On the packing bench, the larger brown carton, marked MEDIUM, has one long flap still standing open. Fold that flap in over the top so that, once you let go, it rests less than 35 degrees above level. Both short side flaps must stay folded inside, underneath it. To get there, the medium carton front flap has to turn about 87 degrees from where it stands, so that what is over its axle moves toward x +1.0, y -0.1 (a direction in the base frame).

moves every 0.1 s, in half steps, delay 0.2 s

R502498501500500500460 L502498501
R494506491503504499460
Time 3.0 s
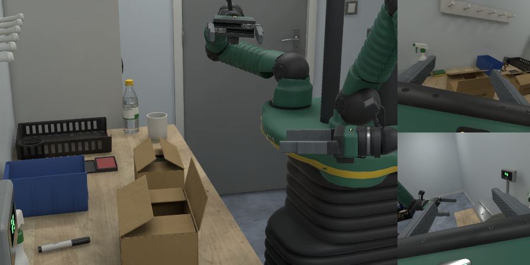C518 R524570640499507400400493500110e519602777 L544613568404507526527512596110e612541590

R481518478508508496460
R472536459514514493460
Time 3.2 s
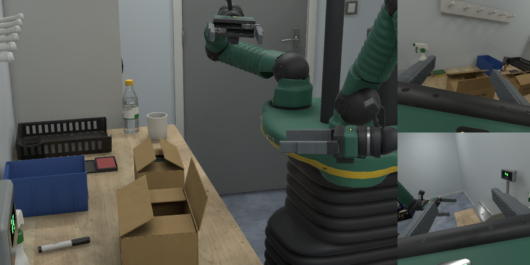C518 R523571640498508400400494501095e519600777 L544613568404507526527512596110e612541590

R467556446520518492460
R469574443522522489460e504398459
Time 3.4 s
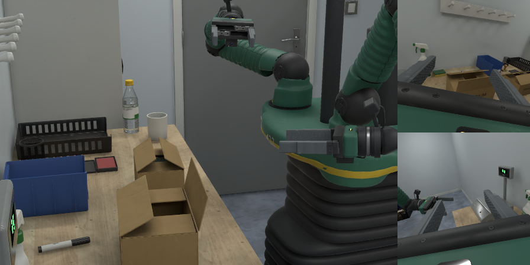C518 R520575636494513401400496505066e520593776 L544613568404507526527512596110e612541590

R477584445522522489460e483426443
R483588450524524490463e465450428
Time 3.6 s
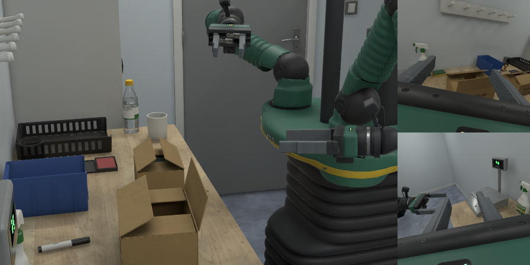C518 R516582629488521403401499512037e520582772 L544613568404507526527512596110e612541590

R489590456524524490500
R496592463524524490500
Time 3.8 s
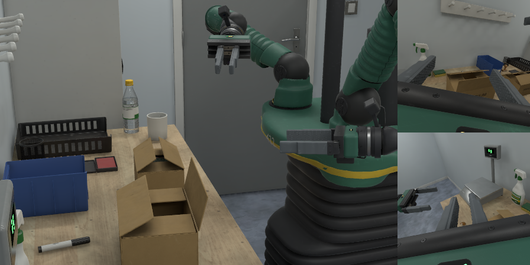C518 R514592623481530406402502520008e517576765 L544613568404507526527512596110e612541590

R502594468524524490500
R505598472524524490500e466476400
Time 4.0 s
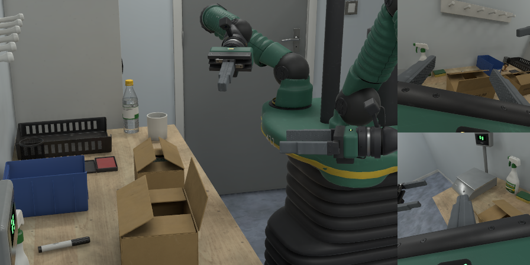C518 R513602619475539411404504528000e513573756 L544613568404507526527511596110e612541590

R505598475524524490500
R505600479524524490500
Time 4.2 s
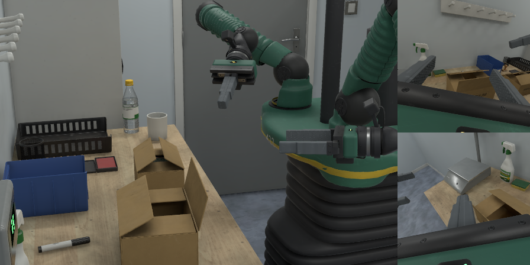C518 R514612616470547417407504536000e509570746 L544613568404507526527512596110e612541590

R503600481524524490500e481492393 L502496504
R503600485524522490500e483506394
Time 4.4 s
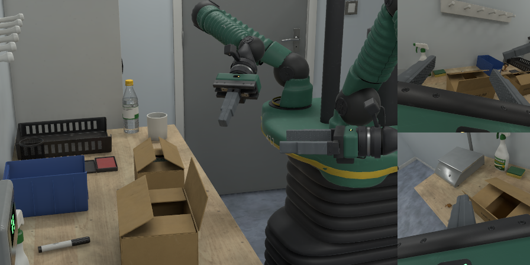C518 R514623613465555424410505544000e507568735 L544613568404507526526511596110e612541590

R499600487524522490500e488512397 L502496504
R493596488522522489500e494518406
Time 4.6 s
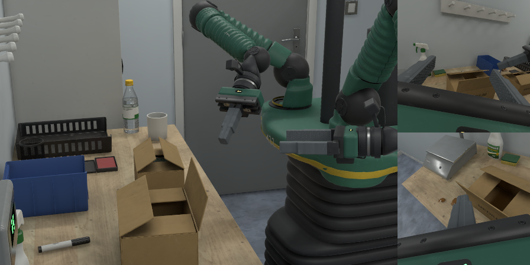C518 R514631611462560430413504550000e506569729 L544613568404507526527511596110e612541590

R490588490521520490500e495526419
R489572495517516492500e495528436
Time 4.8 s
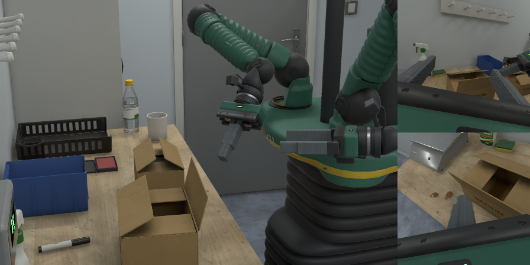C518 R513644609459569440419503558000e504571714 L544613568404507526527511596110e612541590

R488552497513514495500e495524453
R493532500508508496500
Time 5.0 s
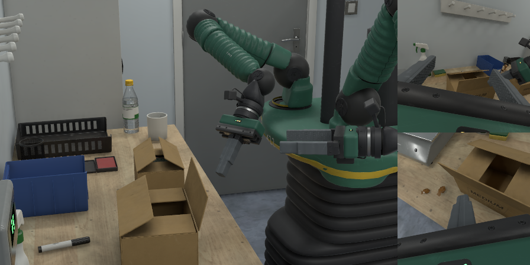C518 R511653608458574447423501563000e503574707 L544613568404507526527511596110e612541591

R498512503504504498500
hold
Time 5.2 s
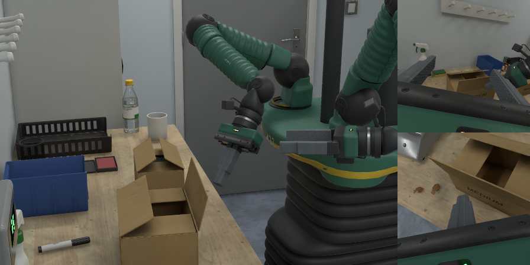C518 R510657607457576451425500566000e503576704 L544613568404507526527511596110e612541591

hold
hold
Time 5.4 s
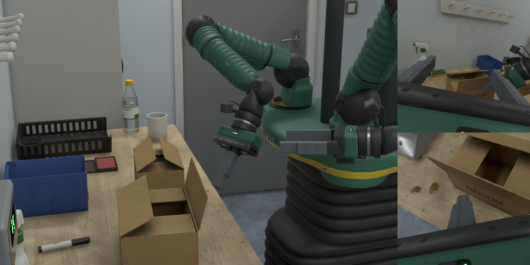C518 R510657607457577452426500567000e503576704 L544613568404507526527511596110e612541591

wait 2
R502496504
R502494504
hold
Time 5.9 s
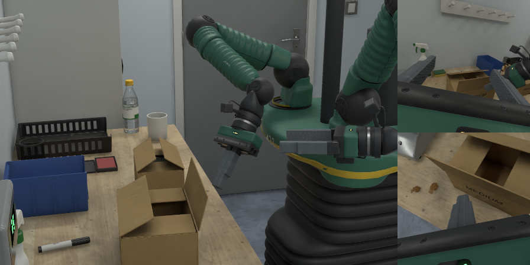C518 R510657607457577452425500567000e503576704 L544613568404507526527511596110e612541590

hold
R499496502
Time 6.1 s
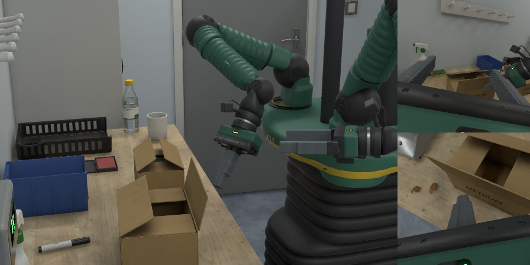C518 R510657607457577452425500567000e503576704 L544613568404507526527511596110e612541590

R484494502
R468490500
R455486499
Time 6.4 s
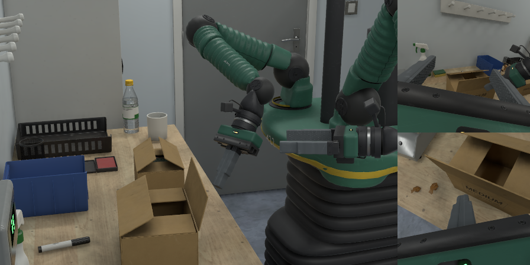C518 R510657607457577452425500567000e503576704 L544613568404507526527511596110e612541590

R447486496e495504518
R446488495e492512516
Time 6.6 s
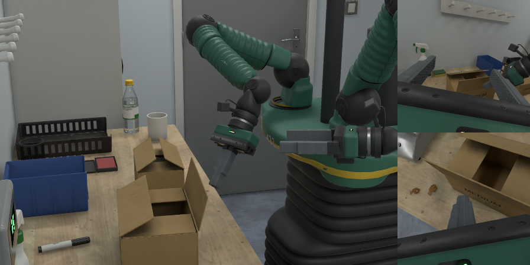C518 R506656607457577452425500567000e503575706 L544613568404507526527511596110e612541590

R446492495499500502500
R447498496
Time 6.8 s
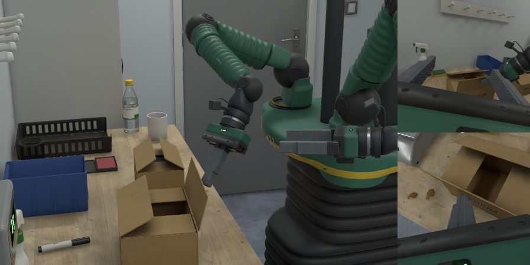C518 R500655606457577452425500567000e502576708 L544613568404507526527511596110e612541591

R449508497
R452518496497500501500
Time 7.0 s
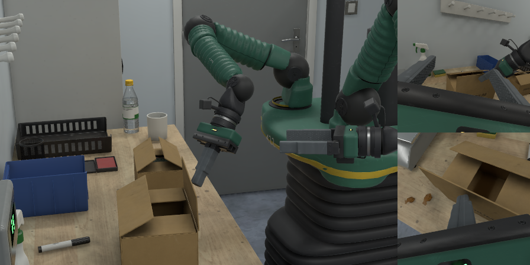C518 R494654605457577452425500566000e502577709 L544613568404507526527511596110e612541591

R456526497496500502500e486532503
R464530500
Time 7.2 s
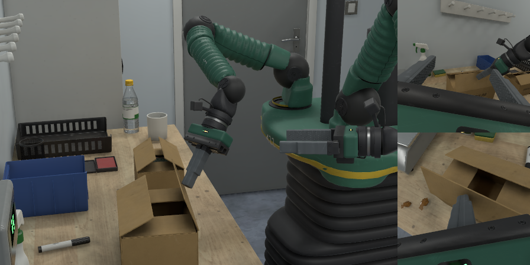C518 R490655605457577452425500567000e501578710 L544613568404507526527511596110e612541590

R474530499
R486526500
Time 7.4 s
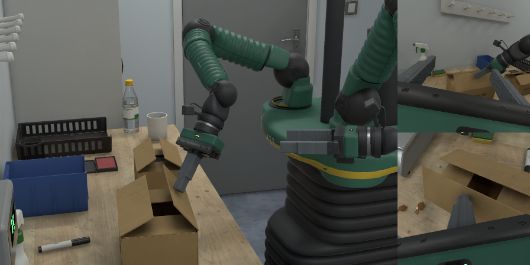C518 R484659604457576451425500567000e499582710 L544613568404507526527511596110e612541590

R492520502
hold
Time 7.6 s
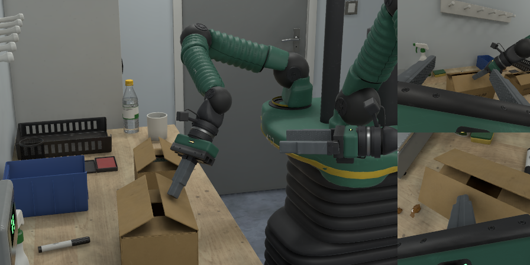C518 R482662604457576451425500567000e499583710 L544613568404507526527511596110e612541590

R501500503
hold
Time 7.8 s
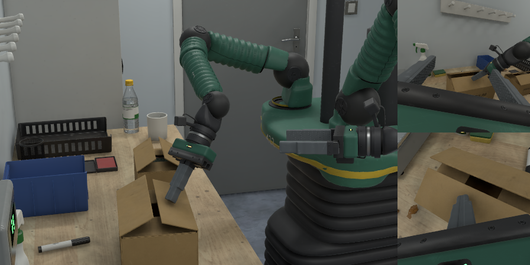C518 R480665603456575451425500567000e498585709 L544613568404507526527511596110e612541590

hold
R504472505499500502500
R506444509498500503540e509472516
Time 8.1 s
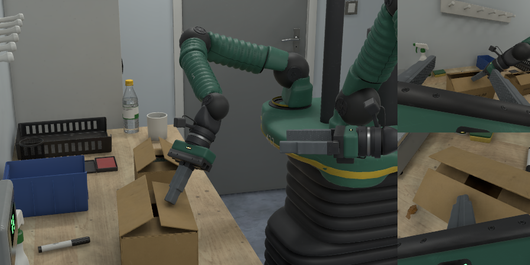C518 R480665603456575451425500567000e498585709 L544613568404507526527511596110e612541590

R515418517496500502540e513460528
R522402525496500502540e520446535
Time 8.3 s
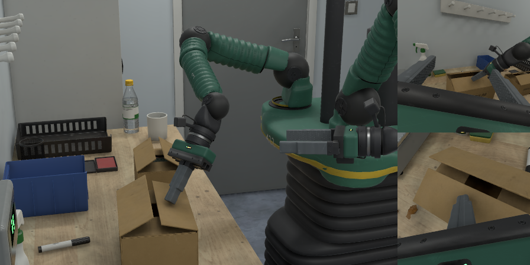C518 R481662604456575451425500567000e499582711 L544613568404507526527511596110e612541590

R526392530497500505540e528436541
R527396531497500505540e531440540
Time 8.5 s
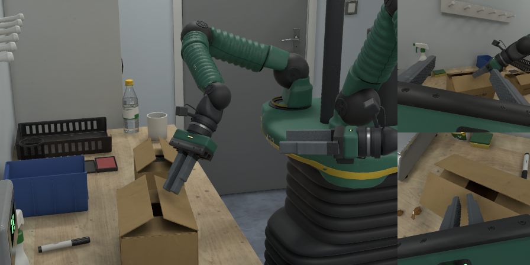C518 R482653605455574449425500567029e501576715 L544613568404507526527511596110e612541590

R525412527495500504540e529452536
R519430522496500502540e523464527
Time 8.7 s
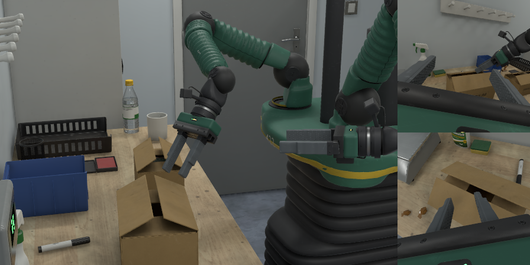C518 R485642608454572448425500567058e505570720 L544613568404507526527511596110e612541591

R511460512499500502531
hold
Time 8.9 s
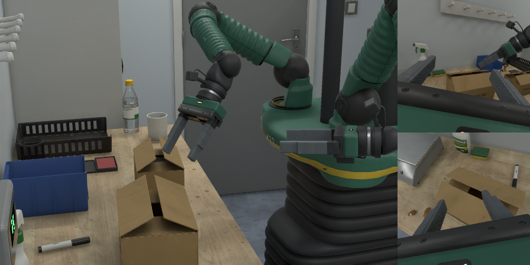C518 R487635611453571447425500567079e506568722 L544613568404507526527512596110e612541591

hold
hold
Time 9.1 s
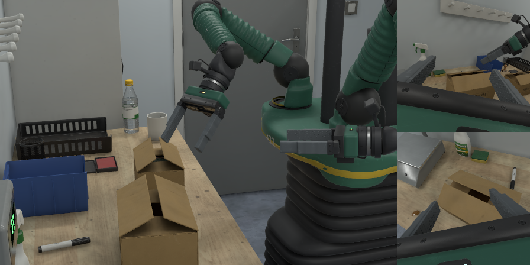C518 R488630612453570447425500567108e508565724 L544613568404507526527512596110e612541590

R501496503
hold
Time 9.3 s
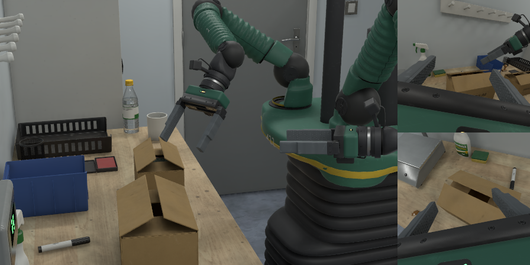C518 R488630612453570447425500567110e508565723 L544613568404507526527511596110e612541590

hold
hold
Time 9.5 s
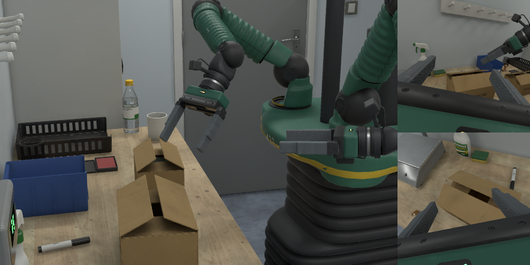C518 R488630612453570447425500567110e508565723 L544613568404507526527511596110e612541590

hold
hold
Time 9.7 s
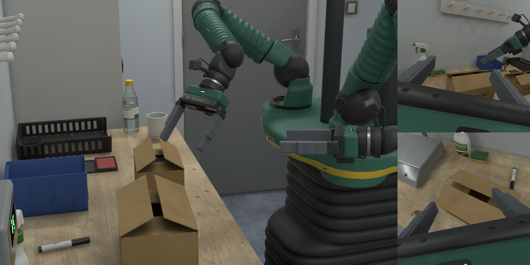C518 R488630612453570447425500567110e508565723 L544613568404507526527511596110e612541590

hold
hold
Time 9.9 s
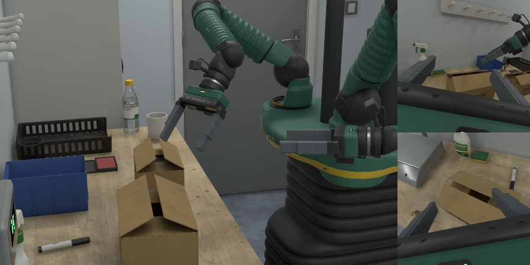C518 R488630612453570447425500567110e508565723 L544613568404507526527511596110e612541590

hold
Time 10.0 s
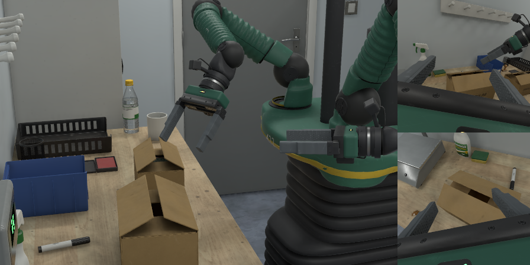C518 R488630612453570447425500567110e508565723 L544613568404507526527511596110e612541590

hold
hold
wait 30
done
